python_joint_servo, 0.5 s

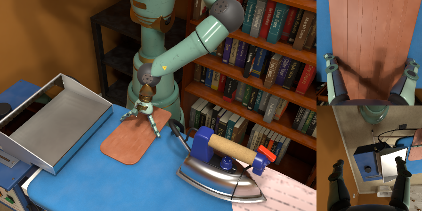R joints 103 42 -83 117 105 -99 -13, 327 -97 296, 0 0 -100, 0 100 0, 83, tips 0 -50 96, 0 49 97. L joints 75 56 -113 96 50 -45 160, 407 257 1, 34 5 -94, 13 -99 0, 83, tips 0 65 86, 0 -63 89. Torso joints 509. Camera 899 679 700, -59 -43 -68, -59 81 1
right.servo_j([1.804, 0.738, -1.442, 2.046, 1.827, -1.736, -0.232])
right.gripper.move(0.083)
right.move_thumb(0.000, -0.050, 0.096)
right.move_index(0.000, 0.049, 0.097)
left.servo_j([1.306, 0.973, -1.974, 1.674, 0.879, -0.792, 2.790])
left.gripper.move(0.083)
left.move_thumb(0.000, 0.065, 0.086)
left.move_index(0.000, -0.063, 0.089)
torso.move(0.509)

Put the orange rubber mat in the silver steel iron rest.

right.servo_j([1.804, 0.738, -1.442, 2.045, 1.827, -1.736, -0.232])
left.servo_j([1.308, 0.971, -1.972, 1.672, 0.887, -0.794, 2.784])
left.move_thumb(0.000, 0.061, 0.089)
left.move_index(0.000, -0.064, 0.088)
